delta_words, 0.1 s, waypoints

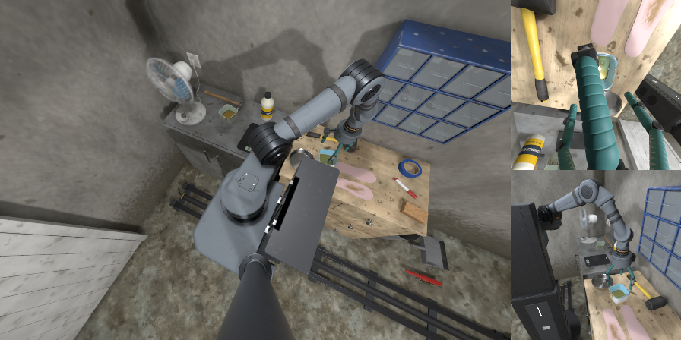R 415 797 476, 0 100 0, 58 0 -81, 128. Camera 915, 0 91 41, 100 0 0

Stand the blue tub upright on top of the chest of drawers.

done
